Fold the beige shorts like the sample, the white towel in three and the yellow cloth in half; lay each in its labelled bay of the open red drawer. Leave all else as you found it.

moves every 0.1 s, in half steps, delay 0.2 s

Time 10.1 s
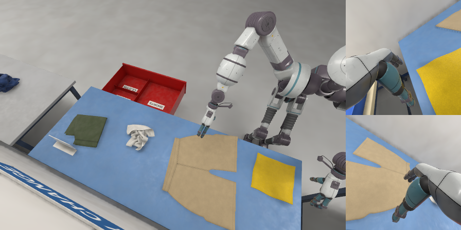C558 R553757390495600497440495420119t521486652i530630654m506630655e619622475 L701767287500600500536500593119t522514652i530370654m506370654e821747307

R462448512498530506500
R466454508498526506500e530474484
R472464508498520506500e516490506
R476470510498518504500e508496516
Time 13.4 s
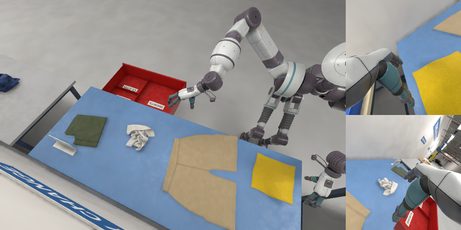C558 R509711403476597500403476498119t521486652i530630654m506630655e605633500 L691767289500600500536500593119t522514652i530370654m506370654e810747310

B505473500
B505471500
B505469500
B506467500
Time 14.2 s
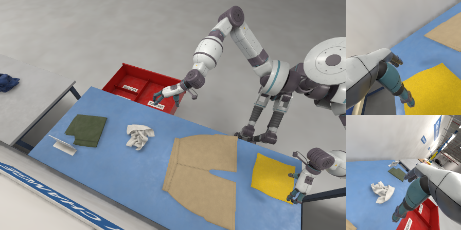C558 R484711408476597500403476498119t521486652i530630654m506630655e579633504 L666767294500600500536500593119t522514652i530370654m506370654e785747314

B507461499
B507460500
B507459500
B507459500
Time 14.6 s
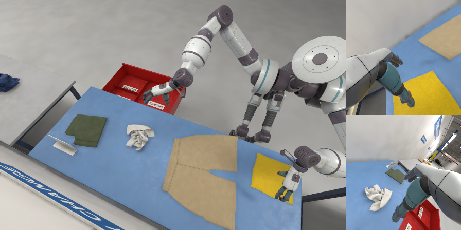C558 R468711411476597500403476498119t521486652i530630654m506630655e563633508 L650767297500600500536500593119t522514652i530370654m506370654e769747317

B507458500
B508458500
B508458500
B508458499
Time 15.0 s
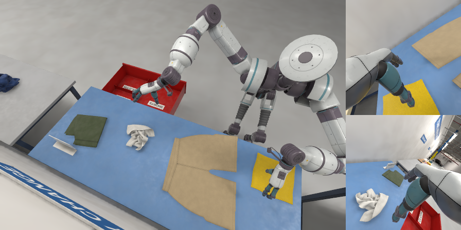C558 R453711414476597500403476498119t521486652i530630654m506630655e550633510 L635767300500600500536500593119t522514652i530370654m506370654e756747320

B507458500
B507459500
B507460500
B507460500
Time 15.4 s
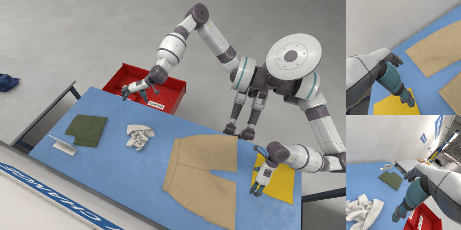C558 R435711417476597500403476498119t521486652i530630654m506630655e533633514 L617767303500600500536500593119t522514652i530370654m506370654e738747323

B507461500
B507462500
B507463500
B506464500
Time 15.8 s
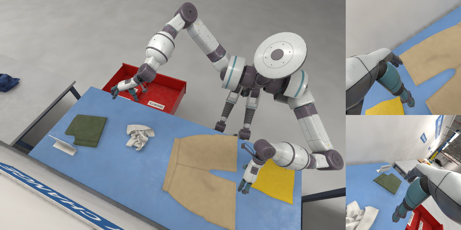C558 R418711421476597500403476498119t521486652i530630654m506630655e516633517 L601767306500600500536500593119t522514652i530370654m506370654e721747327

B506466500
B506468500
B506469500
B505471500
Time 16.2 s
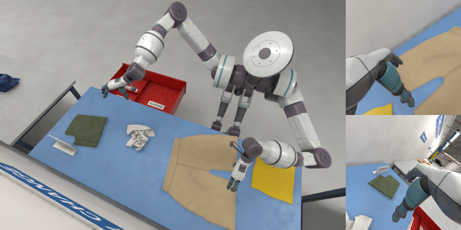C558 R402711424476597500403476498119t521486652i530630654m506630655e498633520 L584767310500600500536500593119t522514652i530370654m506370654e703747330

B504473500
B504475500
B504476499
B504479499
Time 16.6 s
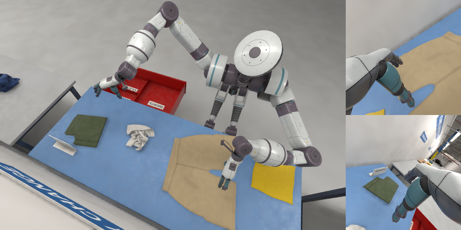C558 R390712426476597500403476498119t521486652i530630654m506630655e486633523 L572767312500600500536500593119t522514652i530370654m506370654e692747332

B504481500
B503484501
B502486500
B502489500
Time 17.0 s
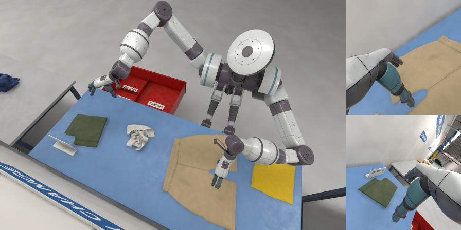C558 R381712428476597500403476498119t521486652i530630654m506630655e478633524 L563767314500600500536500593119t522514652i530370654m506370654e683747334

B502491500
B501494500
B500496500
hold
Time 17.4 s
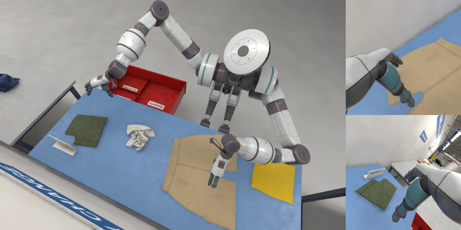C558 R377711429476597500403476498119t521486652i530630654m506630655e475633525 L559767314500600500536500593119t522514652i530370654m506370654e680747334

hold
hold
hold
hold
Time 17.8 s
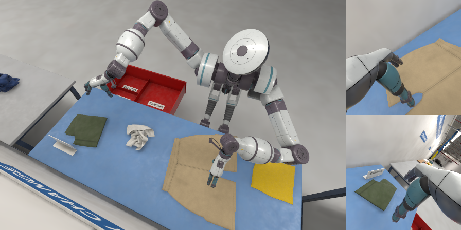C558 R376711429476597500403476498119t521486652i530630654m506630655e474633525 L558767315500600500536500593119t522514652i530370654m506370654e679747335

hold
hold
hold
R512504486500494500500i500499500m500499500 L502500494500504500500i500501500m500501500
R524510472502486498500t500501501m500498500 L504502488500508500500t500499500m500502500
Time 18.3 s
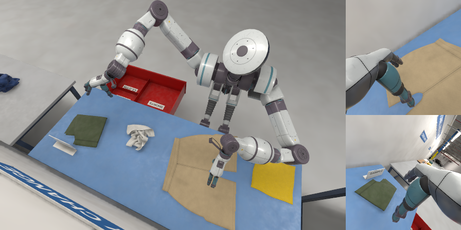C558 R376711429476597500403476498119t521486652i530630654m506630655e474633525 L558767315500600500536500593119t522514652i530370654m506370654e679747335

R538516454504478496500t500503501i500498501 L508502480500512500500t500496501i500502501
R548520442504472496500t500508502i500496501m500497500 L510504476500514500500t500490503i500506502m500505500
R552522436504468496500t500502501i500498501e488510496 L510504472500516500500t500498501i500502501m500502500
R554522436502468494500t500504501i500495501m500498500e488510492 L508506472500516502500t500499500i500502500
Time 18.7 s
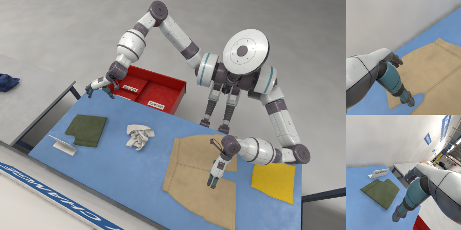C558 R382714422478597499403478487119t521488652i530628654m506629654e472635525 L559767312500600500542500591119t522511652i530372654m506372654e682746335

R554524436502468494500t500507501i500493501m500496500 L508504472500516502500t500501500i500499500m500501500
R554524436502468494500t500501500i500498500m500497500 L510504472500516500500t500495501i500502500m500502500
R552522436504468494500t500501500m500499500 L510502472500516500500t500499500m500503500
R552522436504468494500t500504500i500499500m500498500 L508504472500516502500t500496501i500503501m500501501
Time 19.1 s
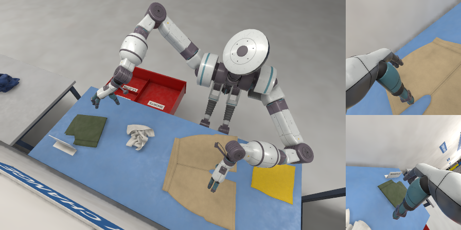C558 R394718409481598497408481464107t522496654i530620656m506625654e469637523 L561768306500600500552500585114t522508653i530374655m506374654e687746337

R552524434502470494500t500499500i500501500m500499500e478516478 L508504474500516502500t500489502i500507502m500504501
R554522434502470494500t500504500i500497500m500497500e478516476 L510504472500516500500t500499500i500502500m500503500
R554522436504468494500t500498499i500501499m500499500e476518474 L510502472500516500500t500501499m500503500
R552522436502468494500t500502499i500497499m500496500e474520472 L510504472500516502500t500504498i500498498m500503499
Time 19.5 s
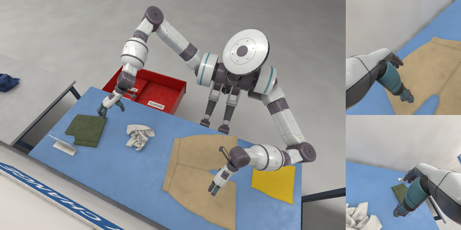C558 R403723397485599496417485447104t522497654i530621655m506623654e466639520 L563769301500600500561500579106t522503655i530378656m506376655e690746337

R552524436502468494500t499500500i500499500m500498500e474520470 L508504474500516502500t500500499i500500499
R552524436502468494500t500509501i500494501m500495500e474522466 L510504472500516500500t500498499i500502499m500504499
R552524436502468494500t500502500i500498500m500498500 L510502472500516500500t500499500i500501500m500501500
R552522434502468494500t500502500i500499500m500499500 L510502472500516502500t500492501i500505501m500504500
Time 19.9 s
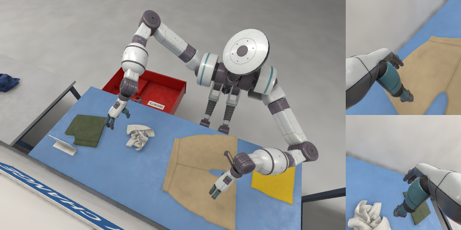C558 R415727383489599496431490429102t521498653i530619655m506620654e461643513 L565770295500600500570500571102t522503654i530380655m506381654e692745338

R552522434502468494500t500508500i500494500m500496500 L510504472500516502500t500499500i500502500m500502500
R554522434504468494500t500500499i500499500m500497500 L510504472500516502500t500497500i500504500m500504501
R552524434504470494500t500499500m500499500 L508504472500516500500m500502500
R552522434502470494500t500505500i500496500m500496500 L508502472500516500500t500497500i500501500m500502500
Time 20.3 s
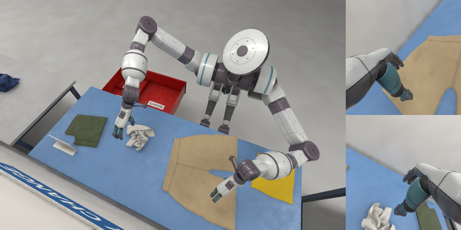C558 R428733368494600497451495413090t521505654i530614655m506616654e455648501 L567770289500600500579500561094t522498654i530384655m506384654e694744339

R554524434502468494500t500501500i500500499m500498500e484520442 L508504472500516500500t500488501i500507501m500505500e502492498
R552524436502468494500t500502500i500497500m500495500e484522440 L508504474500516502500t499499500i500502500m500503500
R548526442502468496500t500500499m500498500e482528446 L508506474500516502500t499500499i500503499
R542530450500468496500t500507500i500494501m500496500e480536454 L508508472500516500500t500501500i500499500m500501500
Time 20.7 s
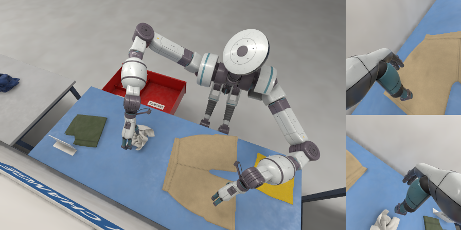C558 R439737355498600500472499404086t521507654i530612655m506613654e451651488 L568771283500600500586500551083t522492654i530388655m506388654e694743338

R536536456498468498500t500501500i500497500m500498500 L506510474500516500500t500489500i500505500m500504500
R534540460498468498500t500503500i500498500m500498500 L504512474500516500500t500499500i500502500m500503500
R534538460498468498500t500510500i500494500m500495500 L506512474500516500500t500500499i500503499
R534538460500468498500t500502500i500499500m500497500 L506512474500516500500t500500499i500501500m500502500
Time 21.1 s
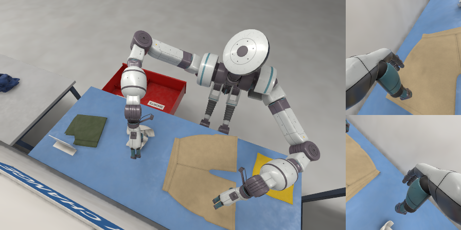C558 R448744344499600500495500400079t521509654i530608655m506610654e448659478 L570773277500600500591501541077t521489654i530391655m506392654e692743338

R534538460500468500500t500499500i500501500m500499500 L508512474500516500500t501490499i500506500m500504499
R536538460498468500500t500502500i500499500m500498500 L506512474500516500500t500499500i500503500m500503500
R536538460498468498500t500499500i500500499 L506512474500516500500t500498500m500501500
R534538460500470498500t500502500i500497500m500496500 L504512474500516500500i500501500m500501500
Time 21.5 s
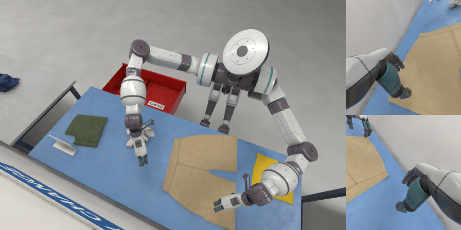C558 R454751337499600501516501401073t521513654i530607655m506606654e445665471 L571775273500600500595500531074t522488653i530394655m506394654e690744337

R534538460500470498500i500496500m500497500 L504512472500516500500t500498500
R536538458498468500500t500504500i500498500m500499500 L504512472500516500500t500494500i500505500m500502500
R536538460498468500500t500500499m500499500 L506512474500516500500t500499500i500503500m500502500
R534538460500468498500t500503500i500498500m500496500 L508512474500516500500t500497500
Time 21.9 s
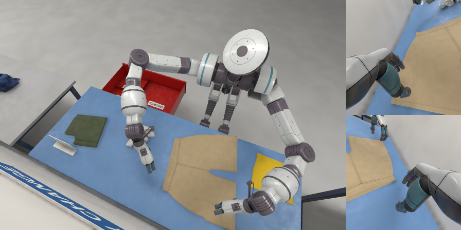C558 R462758329500600501537501407070t521514654i530604655m506603654e444673460 L572778267500600500598500519069t522486653i530397655m506396654e686745336

R534538460500468498500i500498500m500499500 L506510474500516500500t500490499i500507500m500504500
R536538460500468500500t500508500i500494500m500497500 L504512474500516500500t500498500i500503500m500502500e472490490
R536538460498468500500t500500499i500499500 L504512472500516500500m500504500
R536536460498468500500t500502500i500497500m500495500 L506510472500516500500t500499500i500502500m500501500
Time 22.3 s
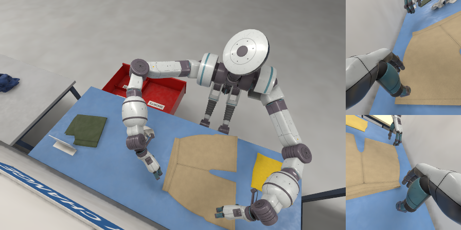C558 R470767319500600500561500420064t521517653i530602655m506601655e446684444 L574780261500600500600500506057t522478653i530403655m506399654e680744334

R536538460500470500500m500499500 L506512474500516500500t500500501i500502500
R536538460500470500500t500508500i500494500m500498500 L506512474500516500500t500498500i500503500m500503500
R536538460500468500500t499500500i500499500m500499500 L506512474500516498500m500504500
R534538460500468500500t500502500i500497500m500495500 L506512472498516498500t500497500i500503500m500504500
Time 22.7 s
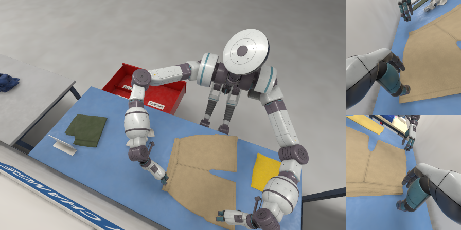C558 R477775311500600500577500436058t521520653i530598655m506598655e450692430 L575783255499600501600501494055t522478653i530405655m506401654e672743332

R534536460500468500500t500501500i500496500m500495500 L504510474498516500500m500504500
R534536462500470500500t501506499i500495499m500499499 L504512476500516500500t500496500i500503500m500501500
R530530468500476500500t501500500i500499500m500499500 L504508480500512500500t500488498i500508499m500503500
R522522476500482500500t500501500i500499500 L502506484500508498500t500499500i500501500
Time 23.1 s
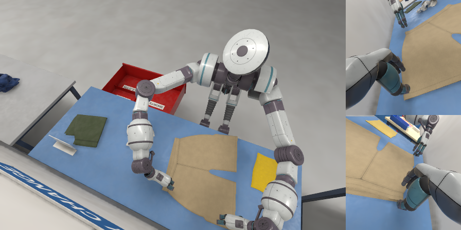C558 R485783302500600500590500456050t521523653i530594655m506593655e457700416 L576785250499600500598501482049t522476653i530408655m506406654e664741331

R510512488t500507499i500494499m500496499 L502502492500504498500t500497500i500502500
Rt499500500i500499500m500499500 Lt500506501i500497501
Rt500502500i500498500m500499500 L500500502498500500500i500498500
Rt500496501i500503501
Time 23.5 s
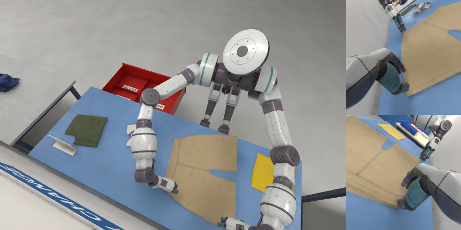C558 R489787298500600500594500466046t522525653i530591654m506593654e461704410 L576786247500600501597501477042t522471653i530411654m506408654e659739330

Ri500501500 L502500500
hold
hold
R502508498 L500510498
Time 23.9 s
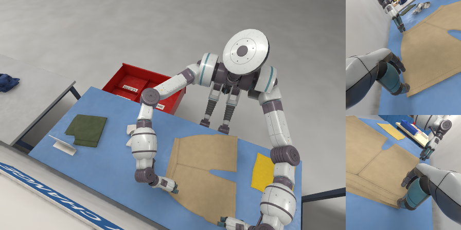C558 R489786298500600500594500466045t521525653i530591655m506592654e461704410 L576786247500600500597500477046t522475653i530409654m506408654e660740330

R506518498 L500520498
R510526496500502500500 L500528498
R510526494 L502526496500502498500
R510526496500504502500 L502524496
